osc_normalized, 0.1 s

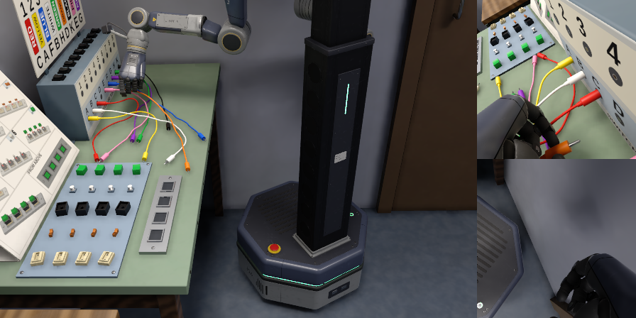R 72 -241 694, -50 0 -86, 86 0 -50, 9, tips 18 30 107, 18 65 108, 6 43 74, -10 40 66, -21 39 60. L 266 535 844, 18 15 -97, 85 -52 8, 2, tips 18 -34 107, 19 -56 108, 6 -45 63, -10 -43 56, -22 -42 51. Base. Camera -1093 826 1531, 73 -37 -58, -47 -88 -4

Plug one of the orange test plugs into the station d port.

[0.000, 0.000, 0.000, 0.000, 0.000, 0.000, 0.81, 0.000, 0.000, 0.000, 0.000, 0.000, 0.000, 0.000, 0.000, 0.000, 0.000, 0.000, 0.000, 0.000, 0.000, 0.000, 0.020, 0.036, -0.039, 0.000, 0.000, 0.000, 1.00, 0.002, -0.009, -0.009, 0.000, 0.000, 0.000, 0.000, 0.000, 0.000, 0.000, 0.000, 0.000, 0.000, 0.000, 0.000, 0.000, 0.000, 0.000]
